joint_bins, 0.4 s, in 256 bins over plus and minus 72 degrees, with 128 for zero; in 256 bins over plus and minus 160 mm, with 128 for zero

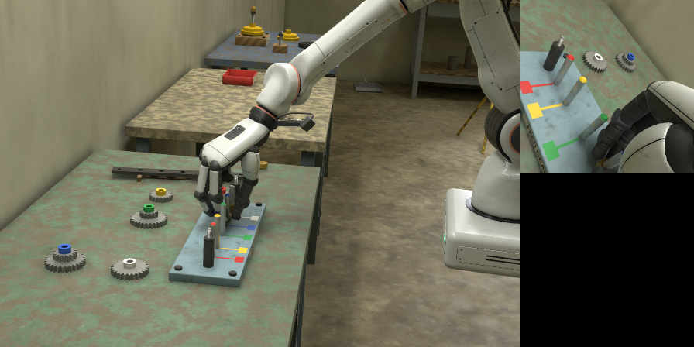R joints -12 20 112 45 25 -79, 627 205 49, 0 1 -100, 76 65 0, 9, tips 21 52 176, 33 78 176, 9 85 178, -15 61 79, -31 59 72. Torso joints 497. Base. Camera 272 1616 628, 19 -93 -32, -97 -22 5

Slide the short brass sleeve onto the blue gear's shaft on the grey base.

128 130 128 133 126 124 1 128 128 128 128 128 128 128 128 128 128 128 128 128 128 128 128 128 128 128
